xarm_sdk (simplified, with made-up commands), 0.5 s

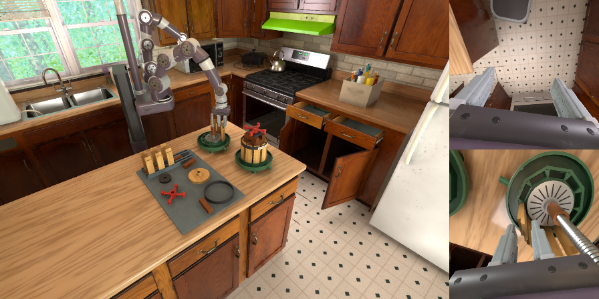R 366 -435 1078, 0 0 -100, -77 63 0, 26. L 320 186 1272, 0 -1 -100, 1 100 -1, 94. Base. Camera -99 -1649 1777, 30 77 -57, 92 -38 -3
right.set_servo_cartesian([366.3, -435.5, 1078.0, -180.0, 0.4, -129.4])
right.set_gripper_position(234)
left.set_servo_cartesian([320.4, 186.3, 1271.8, -179.7, 0.2, 179.3])
left.set_gripper_position(850)
base.move(0.0, 0.0, 0.0)

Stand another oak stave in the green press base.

right.set_servo_cartesian([269.3, -442.7, 1095.1, -180.2, 0.2, -134.2])
left.set_servo_cartesian([320.1, 186.6, 1271.8, -179.6, 0.3, 179.3])
